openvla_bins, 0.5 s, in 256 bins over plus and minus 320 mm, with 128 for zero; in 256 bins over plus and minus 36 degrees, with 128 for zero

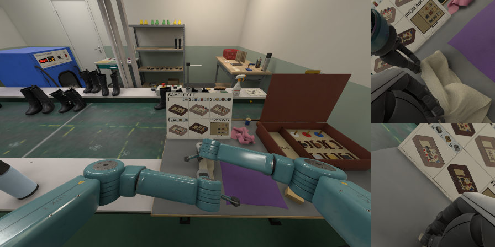R 74 186 648, 0 79 61, 0 -61 79, 0, tips 12 52 119, 21 46 122, 4 59 127. L 74 277 529, 0 80 60, 0 60 -80, 0, tips 16 -41 122, 21 -54 124, 4 -54 123. Base. Head 0 37. Camera 580, 0 -80 -60

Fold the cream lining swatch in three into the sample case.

126 133 132 127 128 129 0 128 128 128 128 128 128 128 128 128 126 133 131 128 128 128 0 128 128 128 128 128 128 128 128 128 128 128 128 128 128
